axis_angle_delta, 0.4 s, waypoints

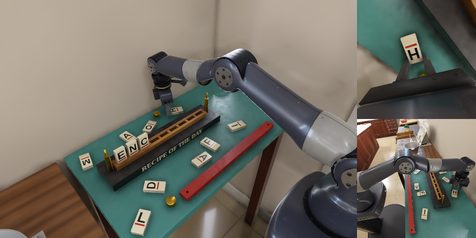R 731 -7 15, -4 -8 -100, -87 49 0, 35. Camera 83 506 626, 59 -52 -62, -68 -73 -3

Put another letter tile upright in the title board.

position: 0.0 0.0 0.2; rotation: -0.02 -1.00 0.01 0.1; gripper: 2.2
